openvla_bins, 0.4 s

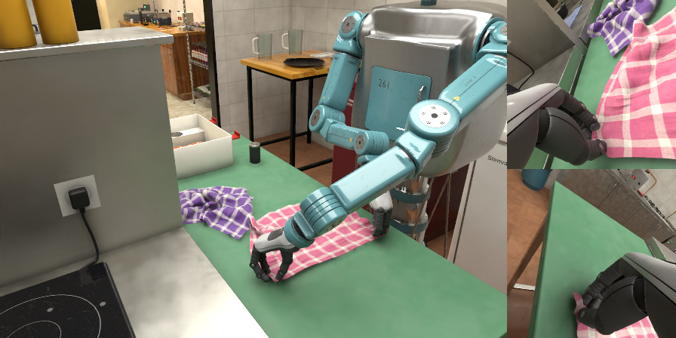R 320 155 1002, 3 90 44, -6 44 -90, 4, tips 15 37 124, 21 55 125, 4 57 125. L 44 233 859, 3 90 43, 93 14 -34, 10, tips 15 -35 125, 21 -59 126, 4 -60 126. Base. Camera 601, -3 -90 -44

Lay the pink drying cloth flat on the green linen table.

132 131 121 128 126 127 14 128 128 128 128 128 128 128 128 128 132 131 121 128 125 127 29 128 128 128 128 128 128 128 128 128 128 128 128
